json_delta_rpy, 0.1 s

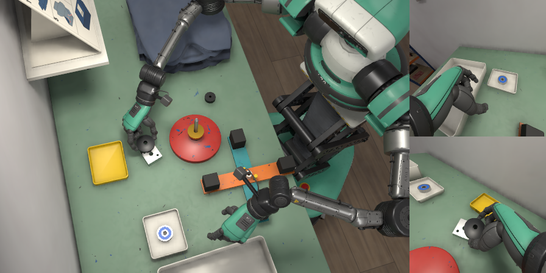R 669 -168 52, -2 42 -91, 100 5 0, 35, tips 15 13 124, 15 79 126, 6 45 63, -10 43 56, -22 42 51. L 635 190 154, 18 -38 -91, -90 -43 0, 40, tips 15 -9 125, 15 -85 126, 6 -43 74, -10 -40 66, -22 -39 60. Camera 879 400 1369, -26 -33 -91, -84 54 5

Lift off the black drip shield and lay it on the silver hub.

{"right": {"position": {"x": 0.0, "y": 8.2, "z": -3.8}, "grip": 0.20}}
